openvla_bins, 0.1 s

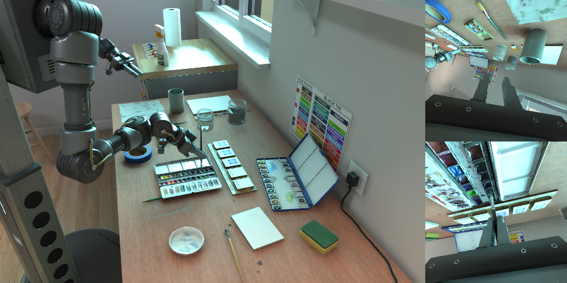R -38 49 1243, 67 50 55, -28 -51 81, 6. L -355 -319 1576, 79 61 -9, 41 -40 82, 26. Base. Camera 786, 0 -85 -53

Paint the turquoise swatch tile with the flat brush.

128 128 128 128 128 128 0 128 128 128 128 128 128 61 128 128 128
